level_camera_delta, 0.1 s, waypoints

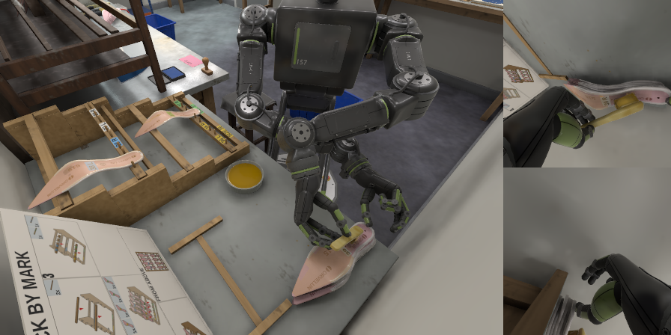R 312 546 299, -24 27 -93, 96 -10 -27, 40, tips 14 19 124, 24 74 125, 7 74 125, -10 40 66, -22 39 59. L 177 466 232, 73 22 -64, 56 -74 38, 4, tips 12 -38 123, 21 -55 127, 4 -58 126, -12 -58 121, -28 -65 110. Base. Camera 1387, -1 75 67, 100 1 0

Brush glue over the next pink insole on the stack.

R499503500501500499501t509499500i500500500m500500500r500500500l500500500 L502502500500499500496t502487496i499508497m500500500r501505498l500500500 B500500500
